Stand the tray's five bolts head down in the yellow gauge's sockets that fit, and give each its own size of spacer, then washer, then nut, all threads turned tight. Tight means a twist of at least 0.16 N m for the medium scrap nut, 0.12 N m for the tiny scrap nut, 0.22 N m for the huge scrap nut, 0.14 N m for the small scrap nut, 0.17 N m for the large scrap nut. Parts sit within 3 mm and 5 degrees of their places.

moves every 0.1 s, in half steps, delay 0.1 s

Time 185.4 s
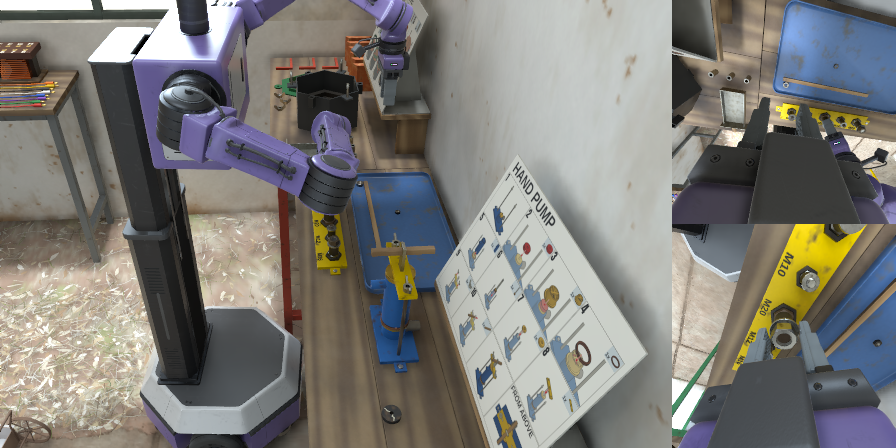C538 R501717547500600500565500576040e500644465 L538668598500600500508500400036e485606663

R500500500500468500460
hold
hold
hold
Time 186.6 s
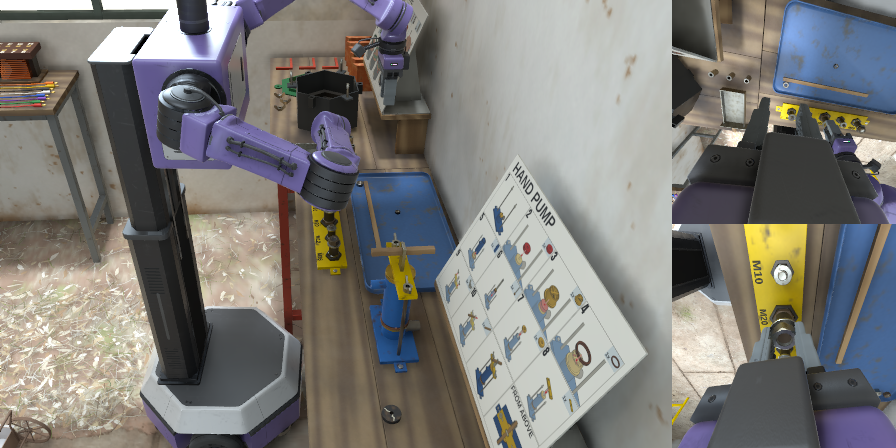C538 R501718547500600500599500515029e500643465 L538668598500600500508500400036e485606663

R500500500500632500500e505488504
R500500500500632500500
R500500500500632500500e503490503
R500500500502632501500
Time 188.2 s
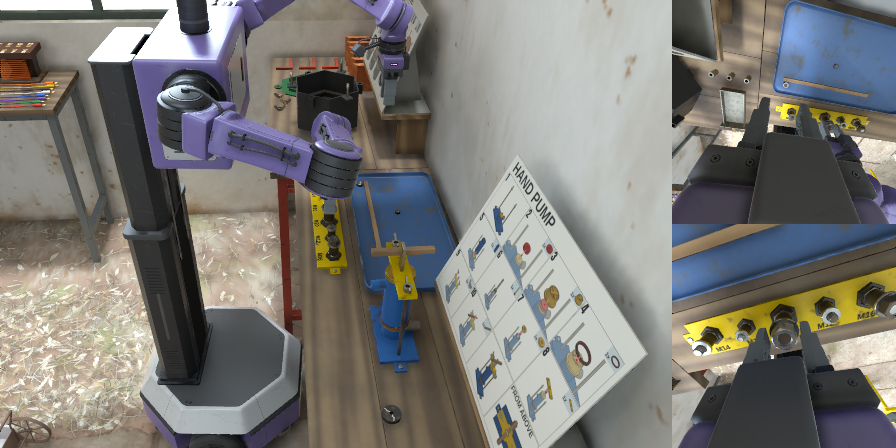C538 R501718547500600500500500400041e502638467 L538668598500600500509500400036e485606663

R500496500
R500478500
R507458495500504500500
R535444474500516497500
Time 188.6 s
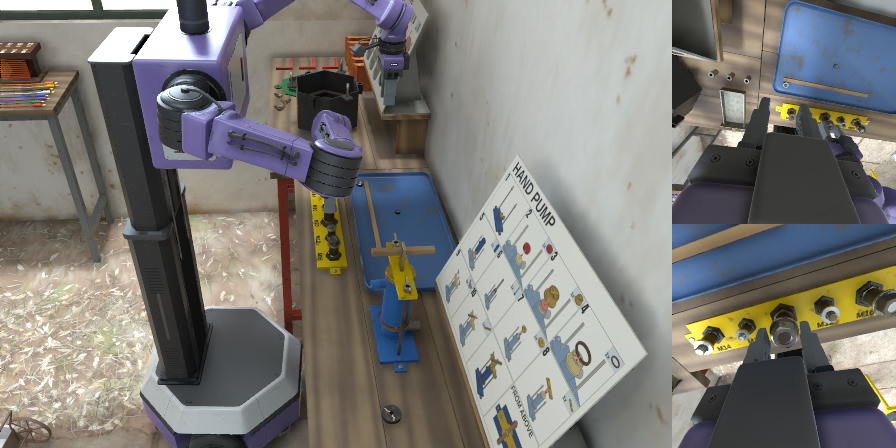C538 R501717547500600500500500400041e502637467 L538668598500600500509500400036e485606663

R568444448500528497492e483464446
R600462422500540494500e473476433
R620484405500548494500e469486432
R631506398500554494500e471494444
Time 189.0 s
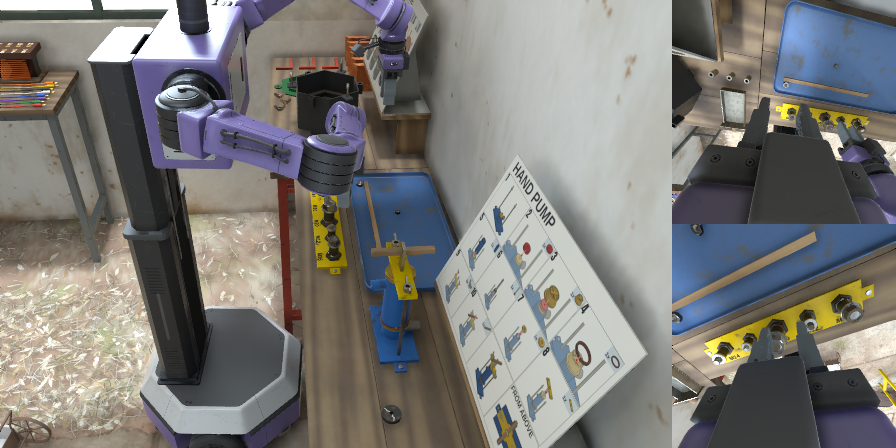C538 R513708538502600500483500401033e500631460 L538668598500600500509500400036e485606663

R635518397497556495500e475504455
R632528397497556495500
R632536397497554495500
R632540397497554495500e495520496
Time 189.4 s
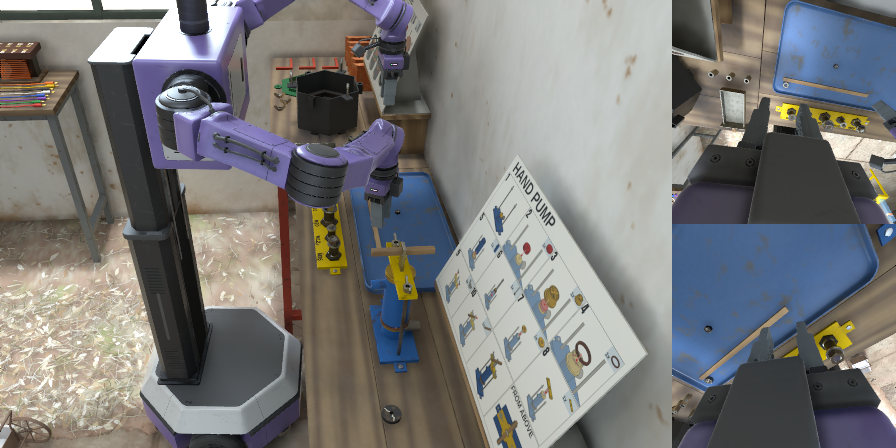C538 R534711521504600498453500412033e495631452 L538668598500600500509500400036e485606663

R629546397495554493500
R621550403495552493500
R612552411495546493500
R588548430497536495500
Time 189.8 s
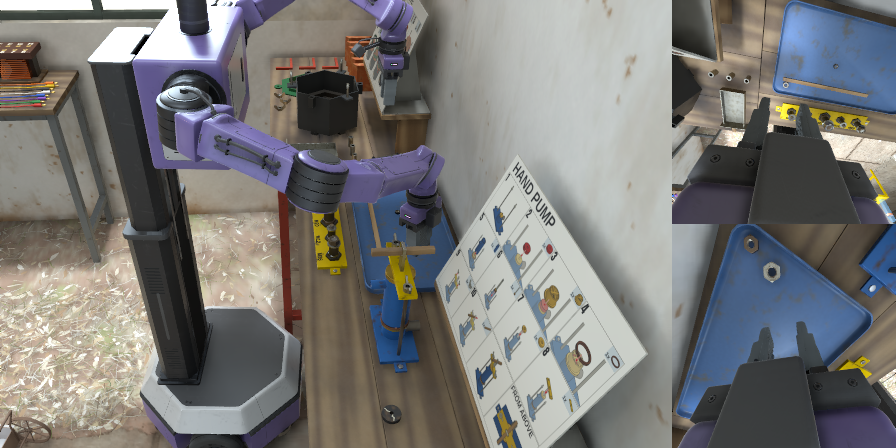C538 R555719504505600494428499430033e495634452 L538668598500600500509500400036e485606663

R563542451498526496500e511530527
R533528473
hold
R504504498498502499500
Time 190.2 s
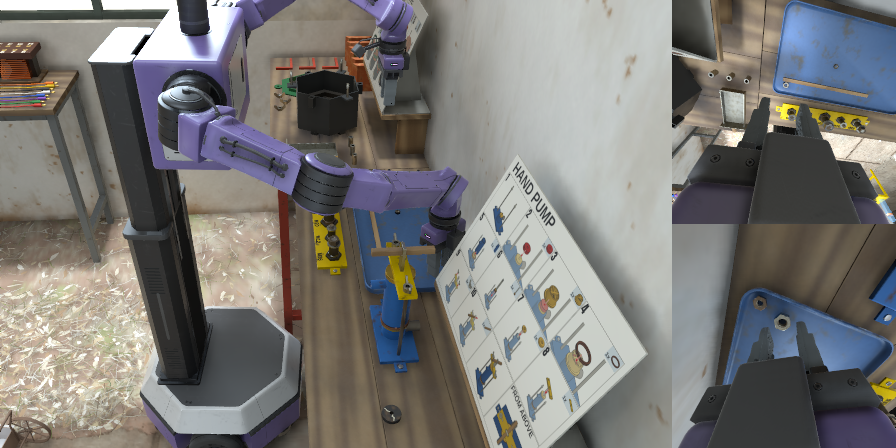C538 R566725495505600492419500441033e497639457 L539668598500600500508500400036e485607663

hold
hold
hold
R500512503
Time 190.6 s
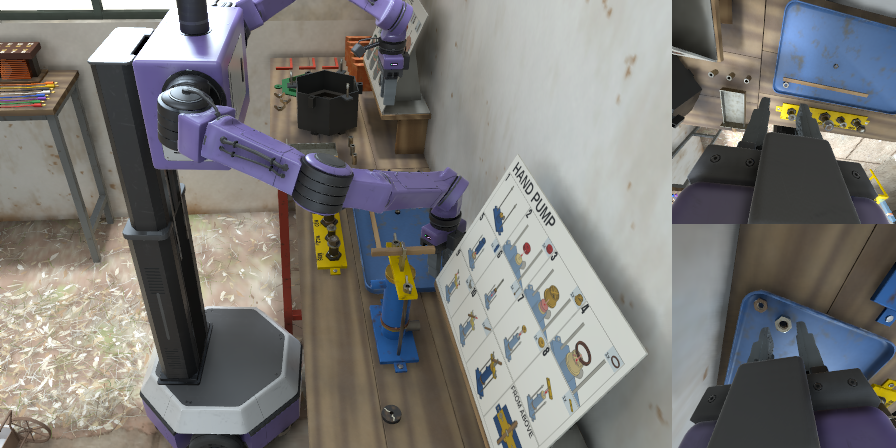C538 R566725495506599491419499442033e498639458 L538668598500600500509500400036e485607663

R500522503500500497500
R500530503
R500526500
R500520500
